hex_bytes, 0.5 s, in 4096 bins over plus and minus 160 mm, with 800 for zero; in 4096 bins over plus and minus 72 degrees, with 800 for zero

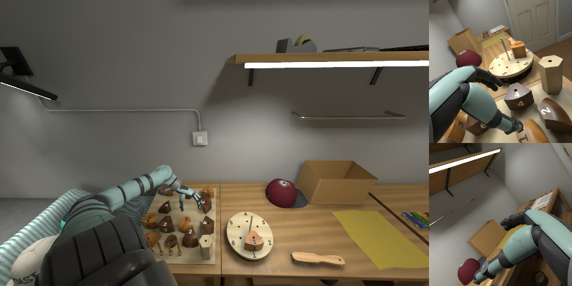R 421 461 -69, -25 2 97, 97 -6 25, 81, tips 13 -10 103, 18 89 104, 3 90 105. L -120 594 448, 14 91 -39, -99 10 -13, 67, tips 12 1 104, 18 -79 105, 3 -80 105. Base. Head 46 28. Camera 1538, -1 48 88, 100 1 0

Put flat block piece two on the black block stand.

7FD807805800800800000800800800800800800800800800787B5387F66E826C8B2AD800800800800800800800800800800800800800800
